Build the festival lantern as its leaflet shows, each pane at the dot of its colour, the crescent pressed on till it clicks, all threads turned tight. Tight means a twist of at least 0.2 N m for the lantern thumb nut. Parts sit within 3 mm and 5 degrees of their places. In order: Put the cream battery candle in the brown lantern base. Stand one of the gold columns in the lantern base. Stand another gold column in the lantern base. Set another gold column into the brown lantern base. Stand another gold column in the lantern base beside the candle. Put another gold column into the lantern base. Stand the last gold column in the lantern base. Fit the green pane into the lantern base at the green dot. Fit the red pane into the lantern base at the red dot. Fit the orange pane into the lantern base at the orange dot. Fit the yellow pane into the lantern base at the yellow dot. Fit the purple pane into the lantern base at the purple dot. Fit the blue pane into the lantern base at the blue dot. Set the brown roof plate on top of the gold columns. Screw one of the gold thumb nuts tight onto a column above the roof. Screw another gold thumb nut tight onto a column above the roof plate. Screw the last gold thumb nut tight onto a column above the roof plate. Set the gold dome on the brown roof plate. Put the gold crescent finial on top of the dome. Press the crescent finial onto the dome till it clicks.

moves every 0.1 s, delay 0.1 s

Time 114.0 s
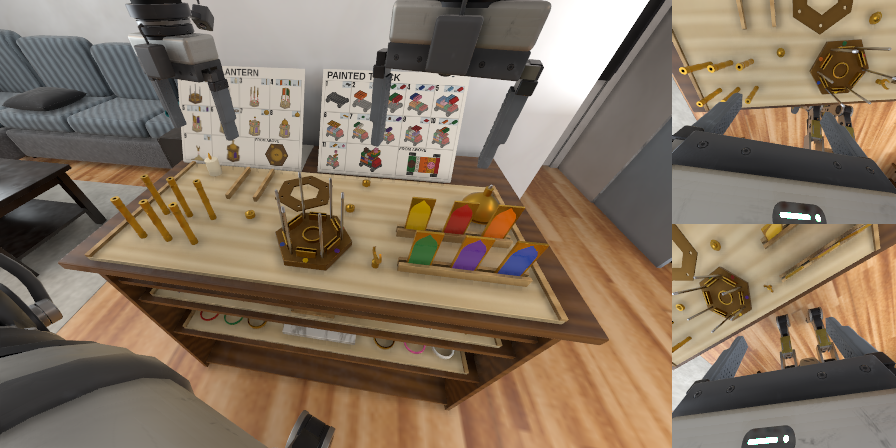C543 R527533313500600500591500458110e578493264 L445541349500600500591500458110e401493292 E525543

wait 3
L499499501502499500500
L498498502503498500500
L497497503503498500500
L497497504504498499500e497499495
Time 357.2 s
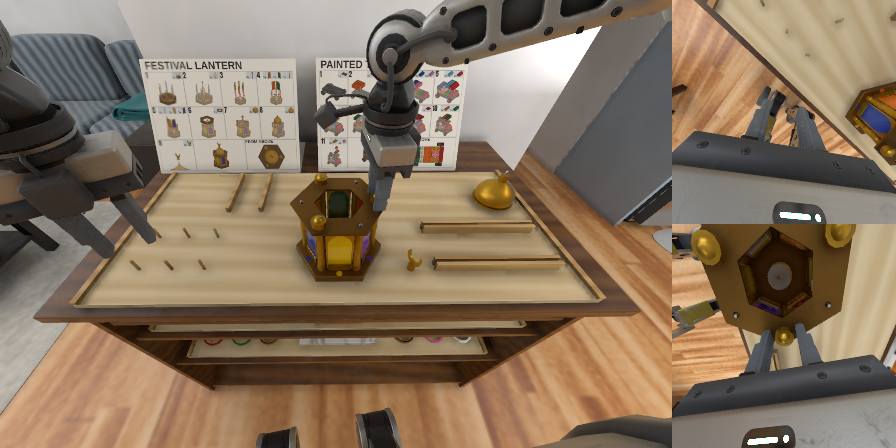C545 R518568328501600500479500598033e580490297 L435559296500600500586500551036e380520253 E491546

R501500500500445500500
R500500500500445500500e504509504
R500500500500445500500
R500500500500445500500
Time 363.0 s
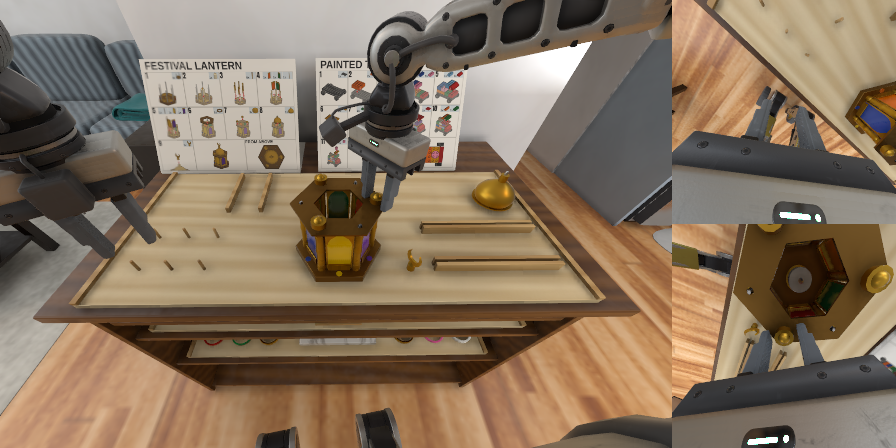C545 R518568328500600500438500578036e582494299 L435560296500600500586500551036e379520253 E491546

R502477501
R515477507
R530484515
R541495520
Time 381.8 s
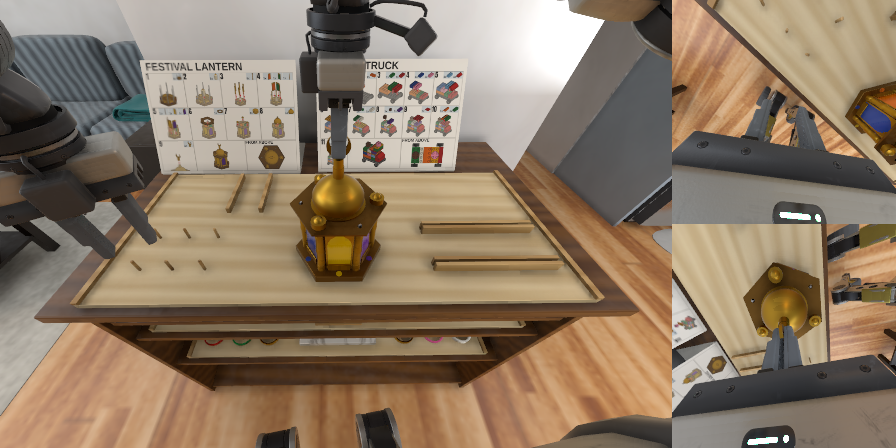C545 R502545329499600501501501400003e570498305 L435560297500600500586500551036e379520253 E491546

hold
hold
hold
R501514500
R501510500
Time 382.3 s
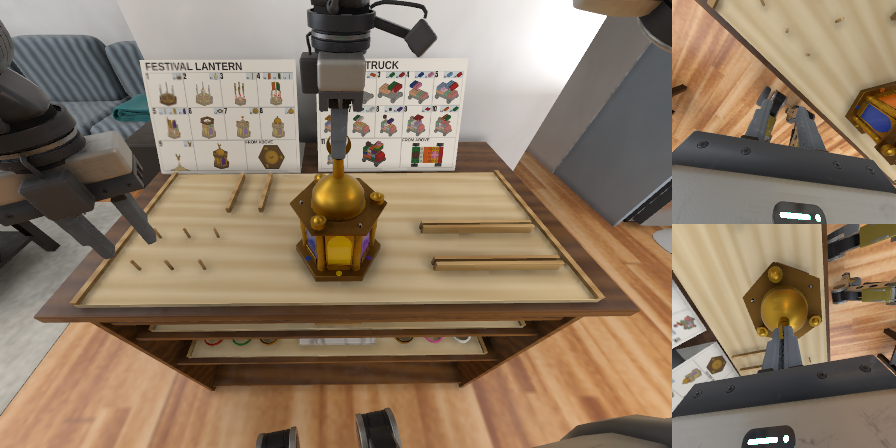C545 R502546328499600501502501400003e570497305 L435560297500600500586500551036e379520253 E491546

R501505500
R501502499
R501501499
hold
R500501500
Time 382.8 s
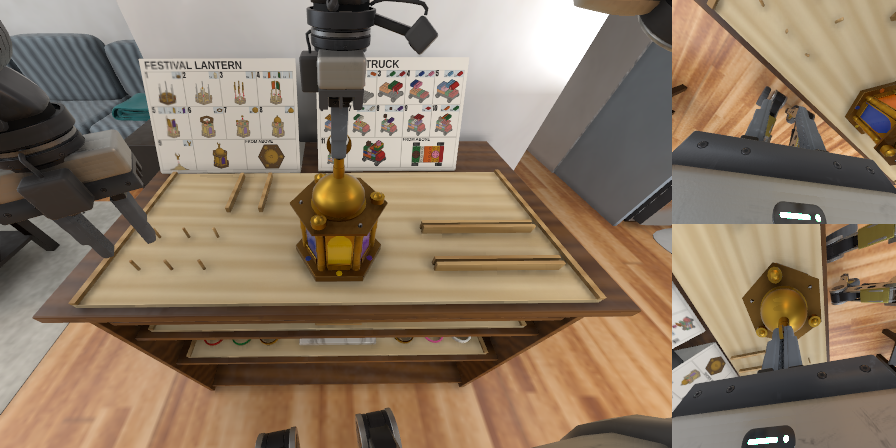C545 R502545328500600500502500400003e570497304 L435559296500600500586500551036e380520253 E491546

hold
R500501500500500499517
hold
R500501500500500500500
hold
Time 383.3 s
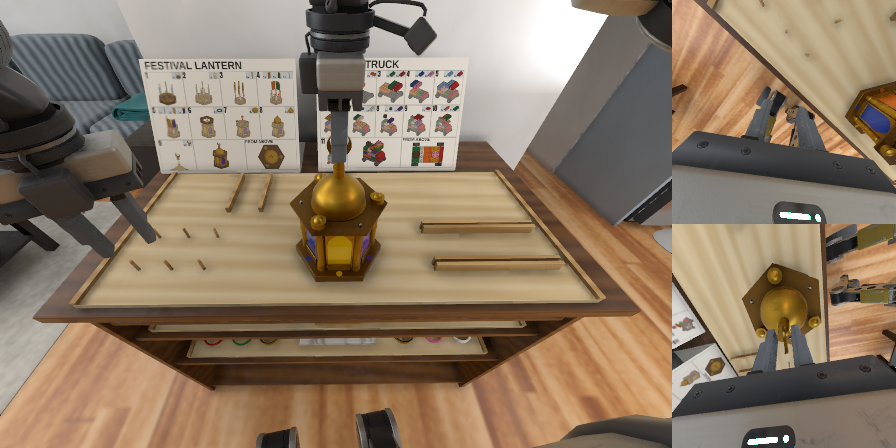C545 R502546328500600500502500400020e570497304 L435559296500600500586500551036e380520253 E491546

hold
hold
R500490500
R501479500
R507471499
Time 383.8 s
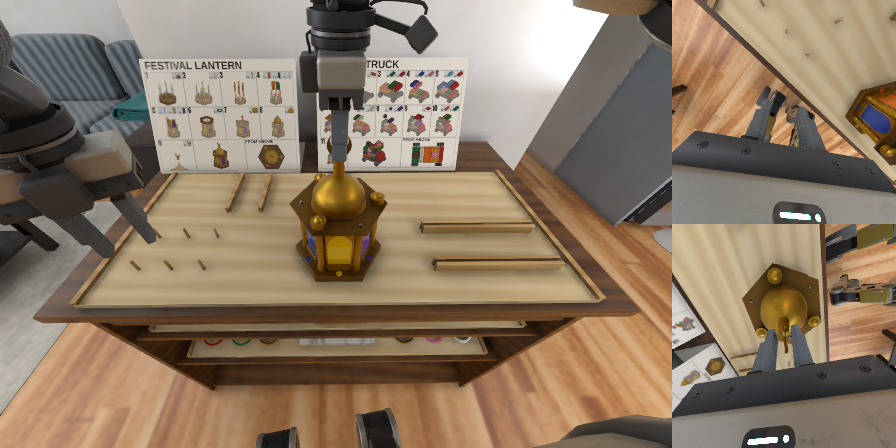C545 R502545328500600500502500400020e570497304 L435559296500600500586500551036e380520253 E491546

R516470498
R531484496
R542500494
R547507494
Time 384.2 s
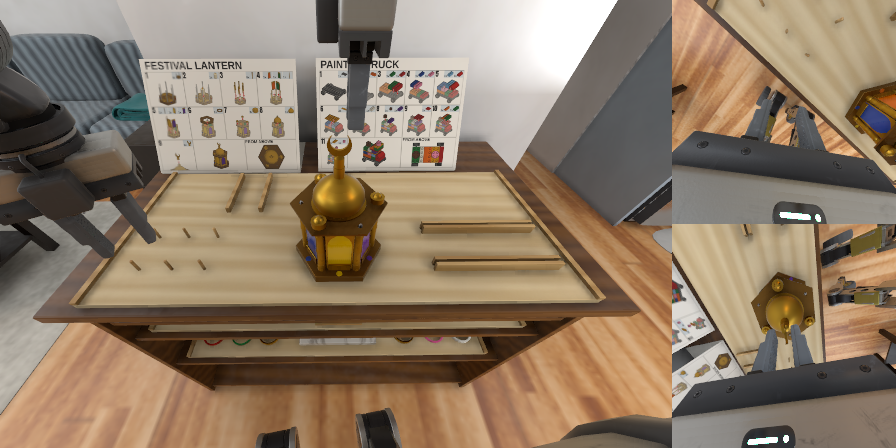C545 R509533327500600500502500400020e575493301 L435559296500600500586500551036e380520253 E491546

R547507493e541508484
R546507493
R546507493
R546508494
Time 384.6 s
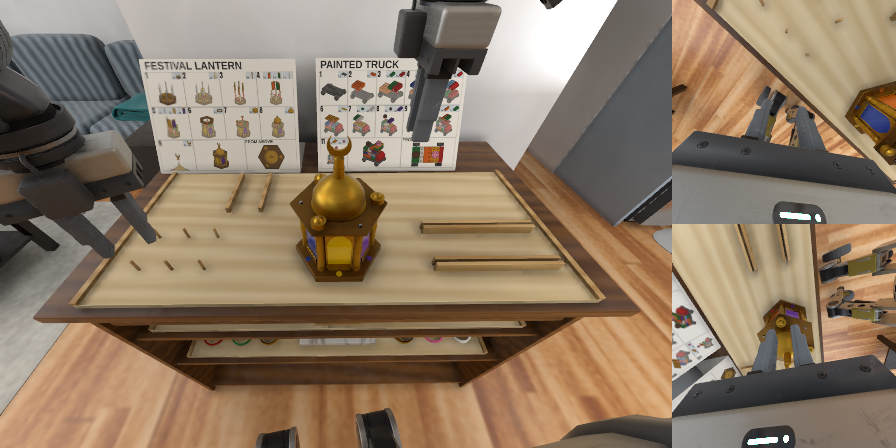C545 R530536324500600500502500400020e594498294 L435560296500600500586500551036e379520253 E491546

R544507494
R536505495500500499500
R526504496
R513502498
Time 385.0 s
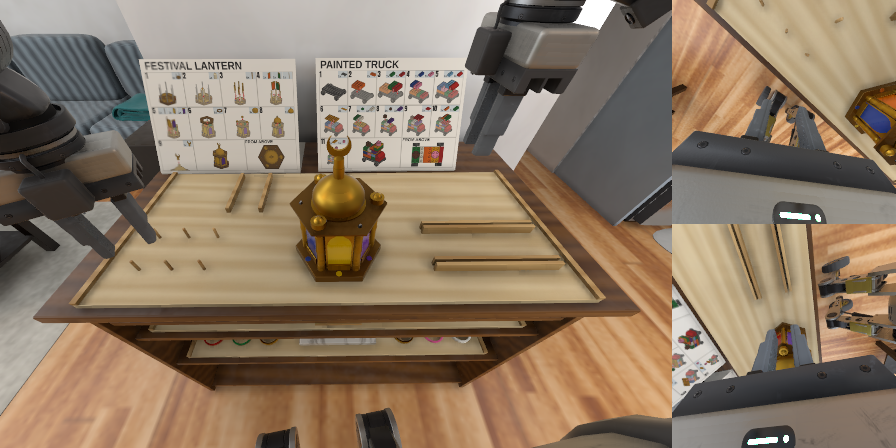C545 R549539322500600500502500400020e608505285 L435560296500600500586500551036e379520253 E491546

hold
hold
R500500500
hold
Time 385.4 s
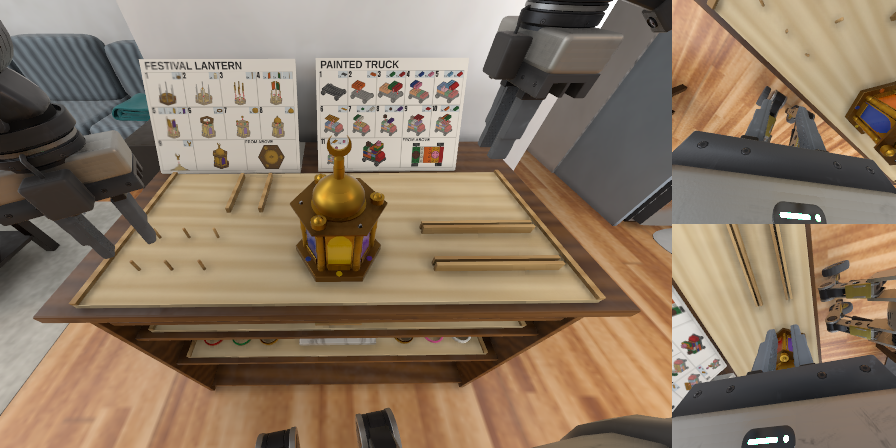C545 R552540321500600500502500400020e610506284 L435560296500600500586500551036e380520253 E491546

hold
hold
hold
hold
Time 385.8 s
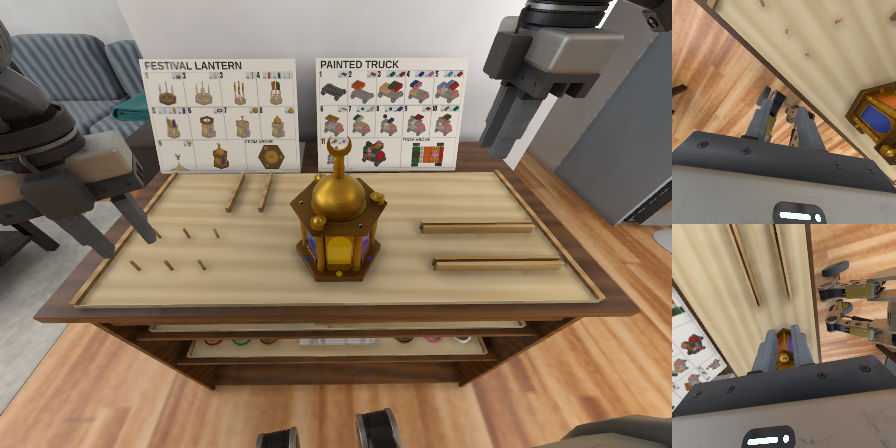C545 R552540321500600500502500400020e610506284 L435560296500600500586500551036e379520253 E491546

hold
hold
hold
hold
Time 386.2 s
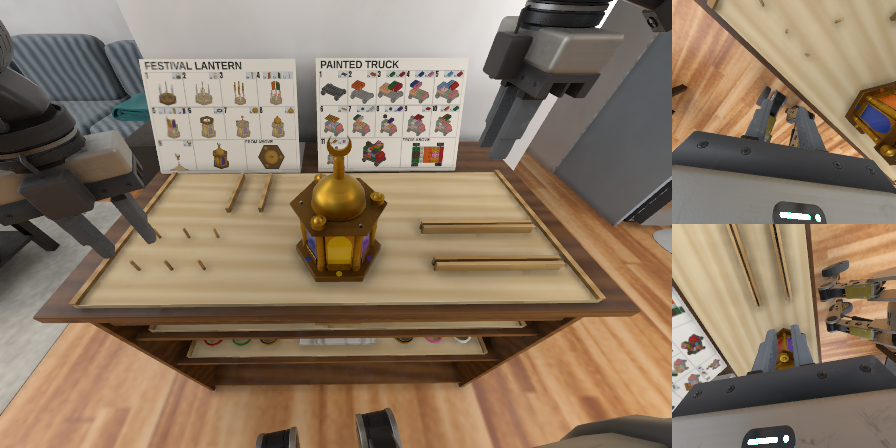C545 R552540321500600500502500400020e610506284 L435560296500600500586500551036e379520253 E491546

done
